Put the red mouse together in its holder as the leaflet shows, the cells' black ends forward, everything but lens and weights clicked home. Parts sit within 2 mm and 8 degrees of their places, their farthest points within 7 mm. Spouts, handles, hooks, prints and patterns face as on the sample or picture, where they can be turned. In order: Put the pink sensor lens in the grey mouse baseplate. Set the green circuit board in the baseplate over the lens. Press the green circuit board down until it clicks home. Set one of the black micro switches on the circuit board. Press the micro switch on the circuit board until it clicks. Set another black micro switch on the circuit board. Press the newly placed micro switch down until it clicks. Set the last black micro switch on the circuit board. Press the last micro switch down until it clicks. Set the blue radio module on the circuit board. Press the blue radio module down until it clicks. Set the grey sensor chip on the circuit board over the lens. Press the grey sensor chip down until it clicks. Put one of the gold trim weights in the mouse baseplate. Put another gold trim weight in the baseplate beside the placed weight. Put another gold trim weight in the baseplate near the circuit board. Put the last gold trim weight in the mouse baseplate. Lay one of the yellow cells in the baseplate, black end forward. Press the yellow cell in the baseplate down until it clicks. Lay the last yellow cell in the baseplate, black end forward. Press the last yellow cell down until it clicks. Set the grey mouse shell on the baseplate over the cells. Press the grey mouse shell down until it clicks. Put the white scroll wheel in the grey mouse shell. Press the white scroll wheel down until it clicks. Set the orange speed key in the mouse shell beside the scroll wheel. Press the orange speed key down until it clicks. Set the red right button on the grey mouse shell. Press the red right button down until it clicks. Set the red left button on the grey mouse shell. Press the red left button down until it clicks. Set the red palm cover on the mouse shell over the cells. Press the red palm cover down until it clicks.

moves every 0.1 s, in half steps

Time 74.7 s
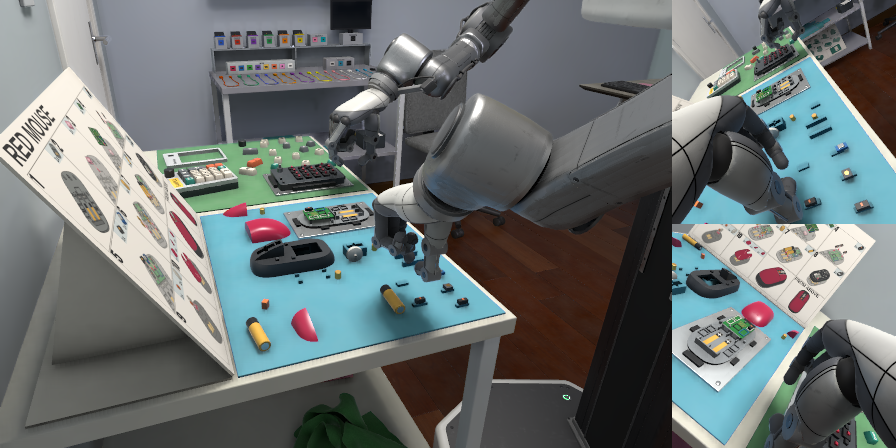C526 R506576472489599488414485451021t515525622i517577624m507547581r489543572e589523559 L524578377504599513546510412002t517463623i519436624m507453580r489456571e562482283

L516520477498498499500
L509510489498500499500
hold
hold
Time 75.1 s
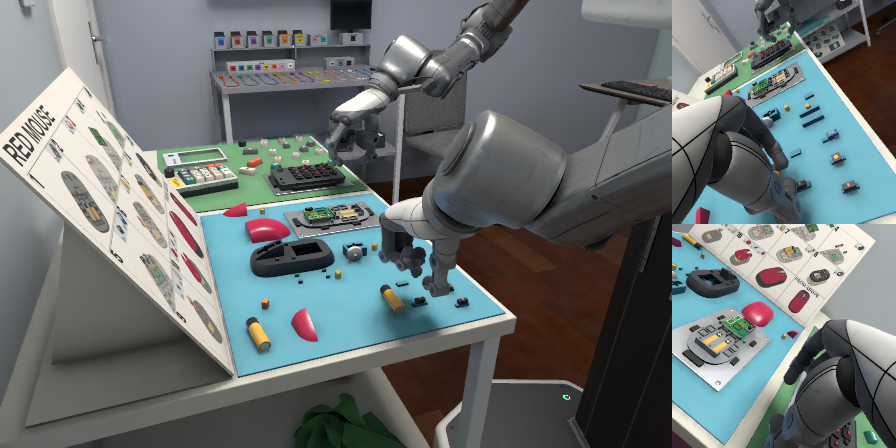C526 R506576472489599488414485451021t515525622i517577624m507547581r489543572e589523559 L525580375505599513546509412002t517463623i519436624m507453580r489456571e565483282

hold
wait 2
L502498504
hold
L502498504
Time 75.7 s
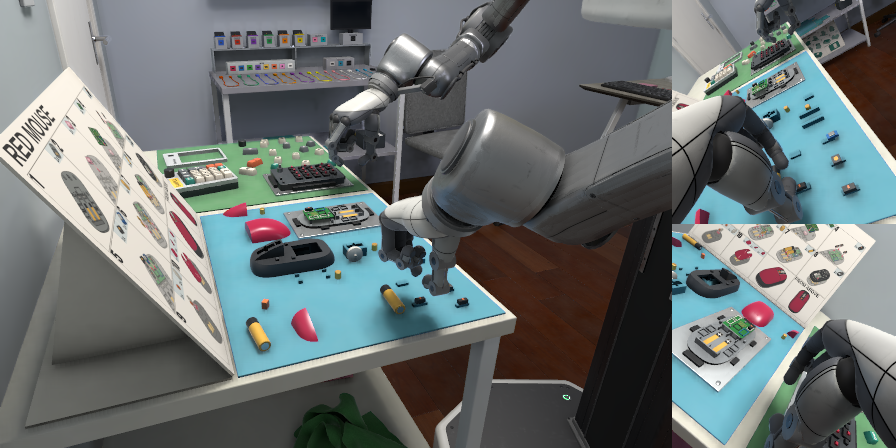C526 R506576472489599488414485451021t515525622i517577624m507547581r489543572e589523559 L525580375505599513546509412002t517463623i519436624m507453580r489456571e565483282

hold
hold
hold
L502506501
L502512501500502500500
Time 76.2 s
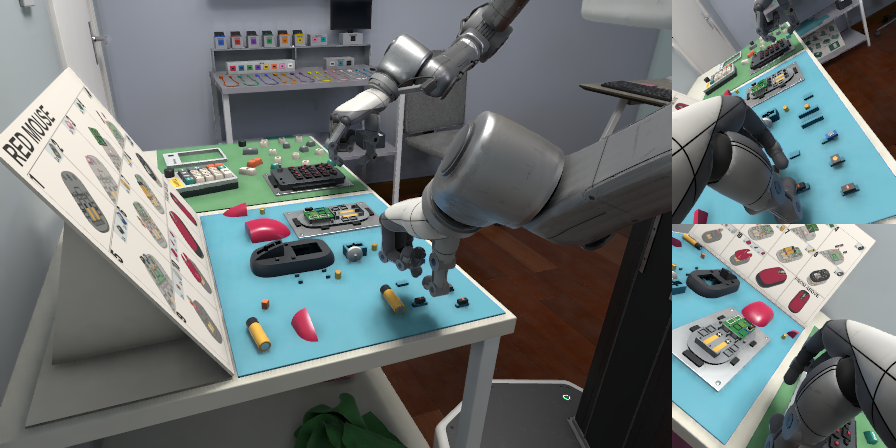C526 R506576472489599488414485451021t515525622i517577624m507547581r489543572e589523559 L526581376505599513546509412002t517463623i519436624m507453580r489456571e565483282

L500518500
L500524500500502500500
L502526501500502500500
L502522501500502500500
